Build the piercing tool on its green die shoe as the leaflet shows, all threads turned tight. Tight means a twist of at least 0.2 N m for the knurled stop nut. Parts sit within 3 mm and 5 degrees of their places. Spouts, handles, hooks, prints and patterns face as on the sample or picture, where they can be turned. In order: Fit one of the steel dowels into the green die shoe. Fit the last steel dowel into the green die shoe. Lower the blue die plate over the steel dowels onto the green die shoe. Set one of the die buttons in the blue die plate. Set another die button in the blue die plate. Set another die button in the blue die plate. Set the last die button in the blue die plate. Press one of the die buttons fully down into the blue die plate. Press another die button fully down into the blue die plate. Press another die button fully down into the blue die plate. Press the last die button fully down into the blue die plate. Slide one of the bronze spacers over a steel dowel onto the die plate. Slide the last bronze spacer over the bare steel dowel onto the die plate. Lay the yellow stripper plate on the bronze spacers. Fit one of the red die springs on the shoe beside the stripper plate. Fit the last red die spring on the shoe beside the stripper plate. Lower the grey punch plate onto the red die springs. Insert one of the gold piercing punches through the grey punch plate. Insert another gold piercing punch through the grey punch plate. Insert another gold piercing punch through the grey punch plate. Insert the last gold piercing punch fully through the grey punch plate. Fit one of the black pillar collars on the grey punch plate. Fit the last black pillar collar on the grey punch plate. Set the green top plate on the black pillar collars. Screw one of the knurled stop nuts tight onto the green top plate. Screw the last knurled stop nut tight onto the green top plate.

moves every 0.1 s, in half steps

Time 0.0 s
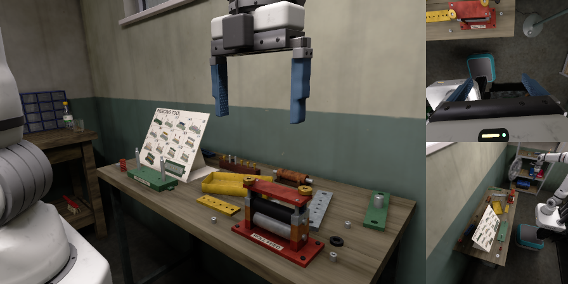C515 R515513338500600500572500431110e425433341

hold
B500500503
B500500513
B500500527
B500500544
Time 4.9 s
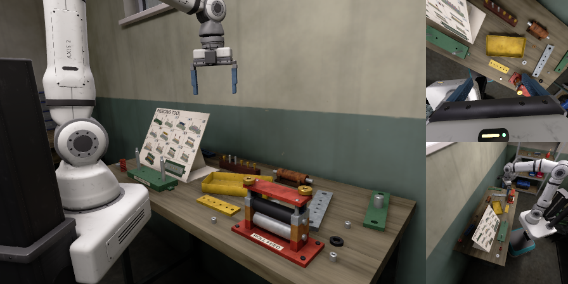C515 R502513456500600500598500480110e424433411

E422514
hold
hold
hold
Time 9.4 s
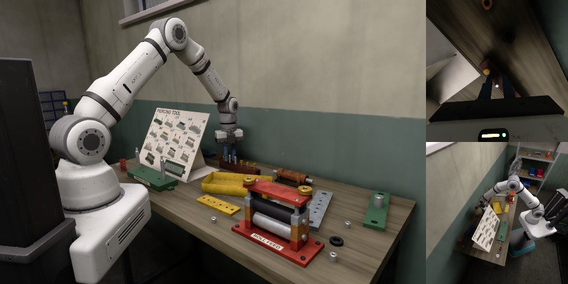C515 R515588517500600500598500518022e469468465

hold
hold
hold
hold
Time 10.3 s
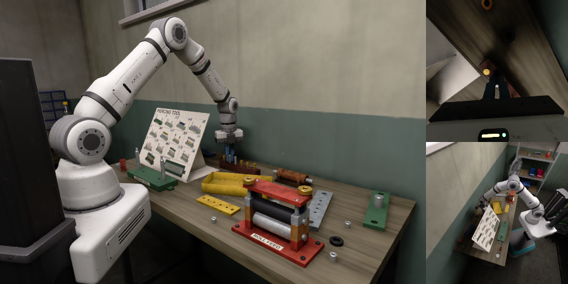C515 R515589517500600500598500518008e469468465

R499480499
R499472499
R500462500
R500458500
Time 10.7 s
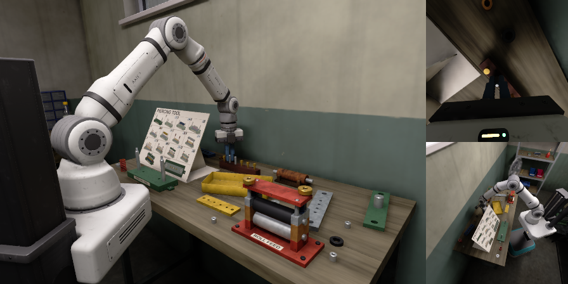C515 R515588517500600500598500518009e468468464

R500456500
R500462500
hold
hold
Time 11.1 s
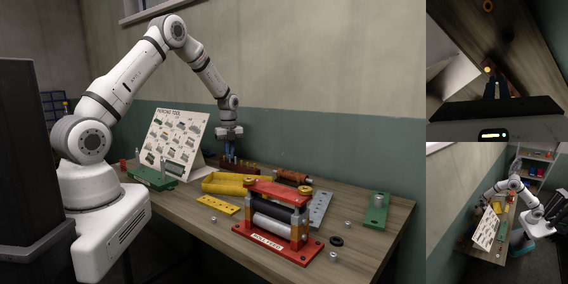C515 R515585517499600500598501518008e468466464

hold
R499478499
R500478497
hold
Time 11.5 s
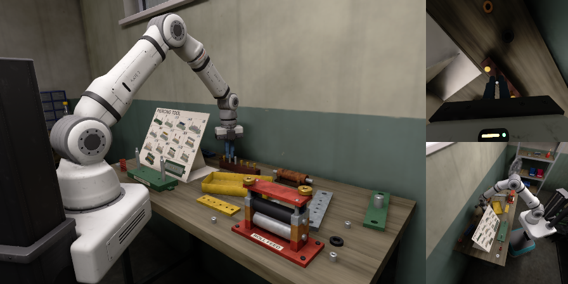C515 R515585517500600500598500518008e468466463

hold
R500480497
hold
hold
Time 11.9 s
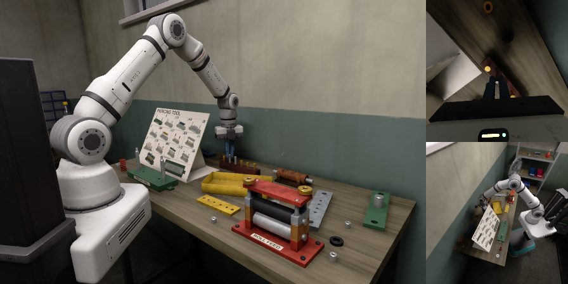C515 R515584517499600500598500518008e468466463

hold
hold
hold
hold
R500492497500500500510
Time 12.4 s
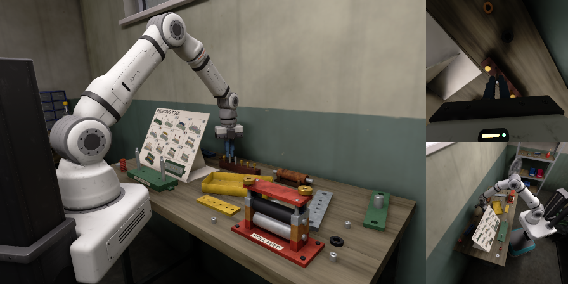C515 R515584517500600500598500518008e467466463

R500498497500500500507
R500500497
R497506497
R497514497
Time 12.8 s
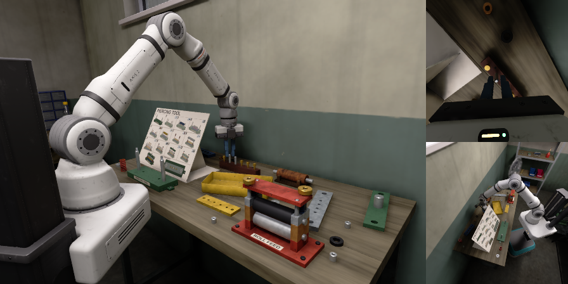C515 R515583517500600501598500518015e468466463

R497516497
R499518499
R500516500
hold
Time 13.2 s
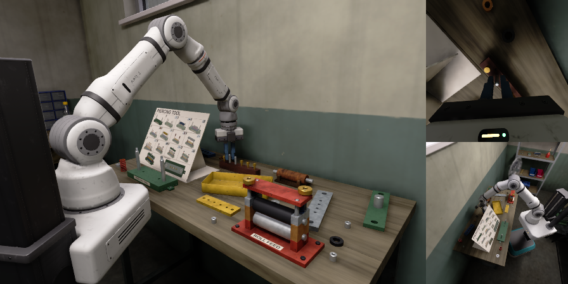C515 R515587517500600500598500518015e469467464

R499502499
R499500499
hold
R500500500500500500485
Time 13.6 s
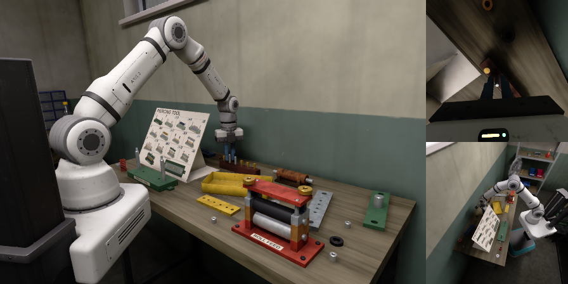C515 R515587517500600500598500518015e469468464

hold
hold
hold
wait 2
R500496500500498500500
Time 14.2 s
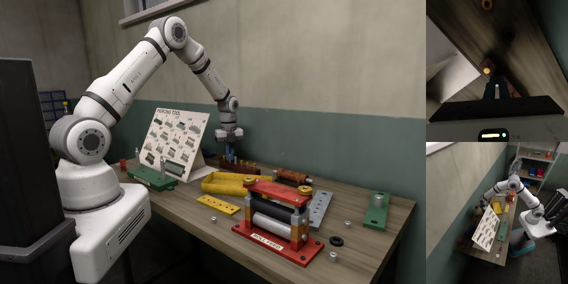C515 R515587517500600500598500518008e469468464

R500494500
R500492500500496500500
R500490500500496500500
R500488500500496500500
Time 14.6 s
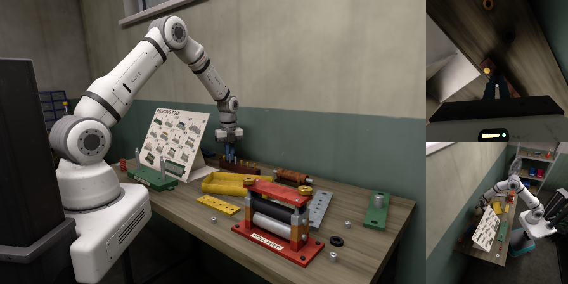C515 R515587517500600500598500520008e468467464

R500486500500496500500
hold
hold
R500484500
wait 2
R500486500500496500500
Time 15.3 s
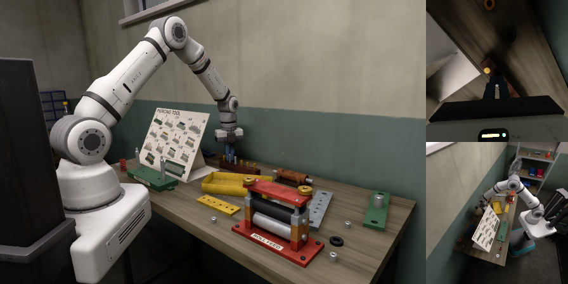C515 R515587517500600500598500521008e468467464

R499486499
R499488499500494500500
R499488499500494500500
R499488499501494501500
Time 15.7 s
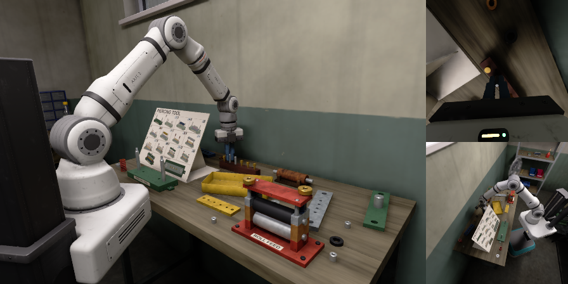C515 R515587517500600500597500524008e468467464

R499490499501494501500
hold
hold
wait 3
R499490499500498500500
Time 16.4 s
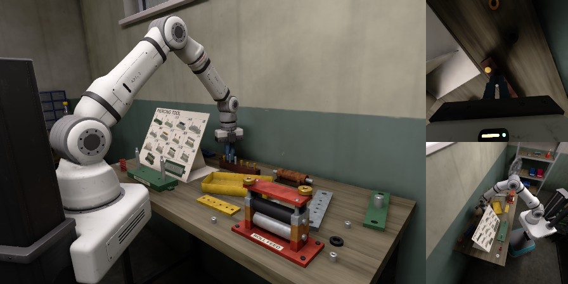C515 R515587517500600500596500527008e468467464

R499490499500496500500
R499488499500494500500
hold
R499488499501496501500
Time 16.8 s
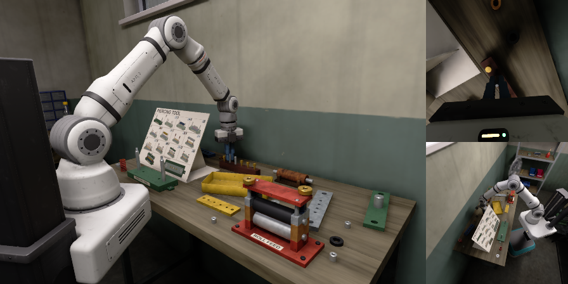C515 R515587517500600500596500530008e468467464

R499488499501494501500
hold
hold
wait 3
R499488499500498500500
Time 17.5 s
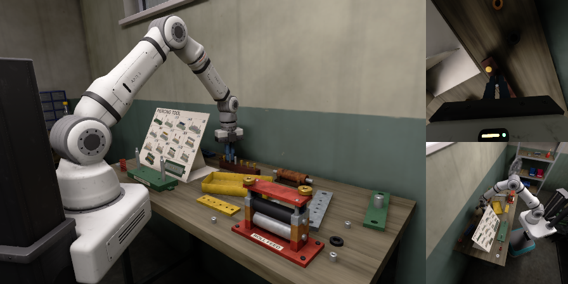C515 R515587517500600500595500532008e468467464

R499488499500496500500
R499488499500496500500
R499488499500496500500
R499488499500494500500
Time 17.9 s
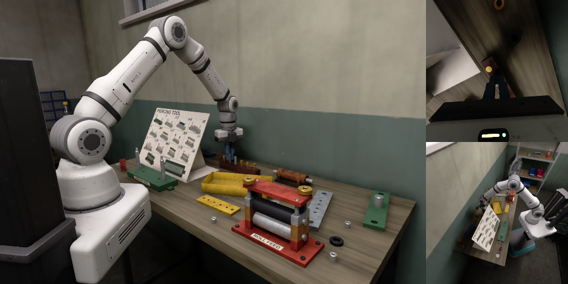C515 R515587517500600500594500534008e468467464

hold
hold
R499488499500498500500
hold
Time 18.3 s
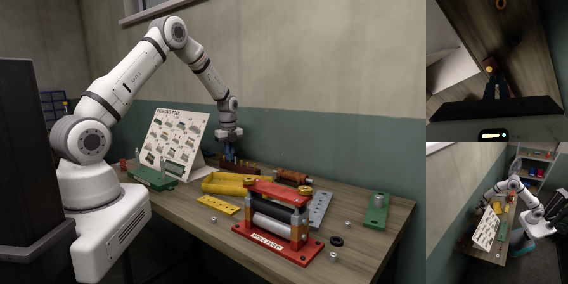C515 R515587517500600500593500536008e468467464

hold
hold
hold
R499488499501498501500
R499488499501496501500
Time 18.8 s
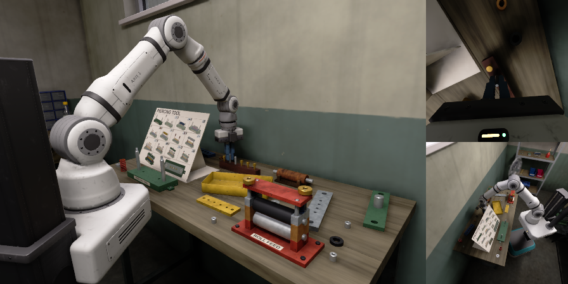C515 R515587517500600500593500537008e468467464

R499488499500496500500
R499490499500496500500
hold
hold
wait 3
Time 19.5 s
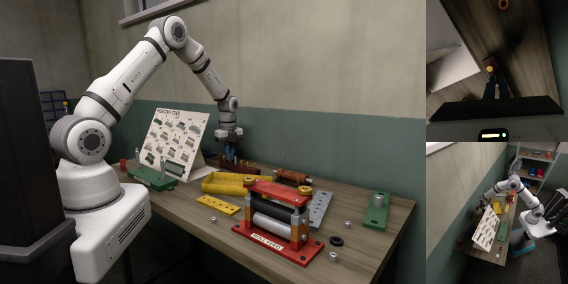C515 R515587517500600500592500539008e468467464

hold
R499488499500498500500
R499488499500496500500
R499488499500494500500
R499488499500494500500
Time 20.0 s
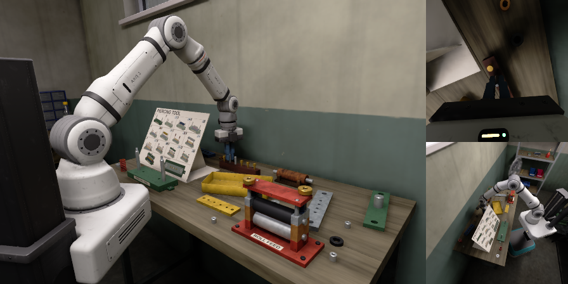C515 R515587517500600500591500541008e468467464

R499488499500494500500
hold
hold
R499488499501498501500
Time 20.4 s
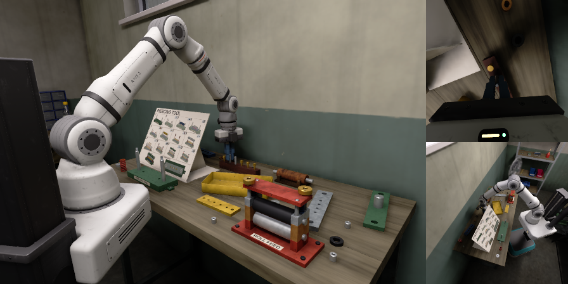C515 R515587517500600500590500543008e468467464

hold
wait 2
R499488499500498500500
hold
R499488499500496500500
